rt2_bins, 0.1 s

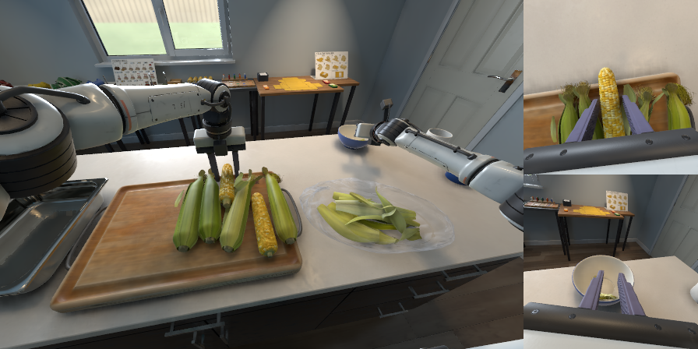R 737 -572 91, 81 -37 -45, -42 -91 0, 30. L 606 1 63, 9 -1 -100, -6 -100 0, 50. Base. Head -12 41. Camera 152 -18 453, 74 -16 -66, -21 -98 0

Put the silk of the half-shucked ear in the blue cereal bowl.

0 128 128 128 128 128 128 195 128 128 128 128 128 128 154 128 128 128 128 128
